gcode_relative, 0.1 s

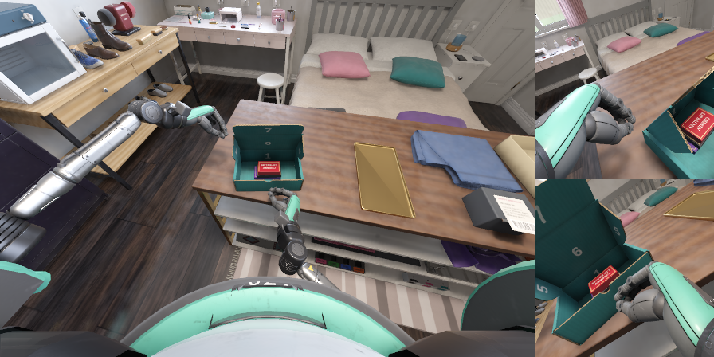R 395 -15 872, 70 60 -39, 65 -76 1, 0, tips 15 42 124, 24 52 125, 6 51 125, -10 41 60, -21 41 55. L 563 150 977, 3 -45 -89, -92 34 -20, 0, tips 15 -42 124, 24 -50 125, 6 -51 125, -10 -41 60, -21 -40 54. Base. Head 0 52. Camera 96 1 1374, 58 0 -81, 0 -100 0

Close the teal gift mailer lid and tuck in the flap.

T2 G91 G1 X2.4 Y-3.2 Z0.3 A0.9 B-1.1 C-3.9 S0.0
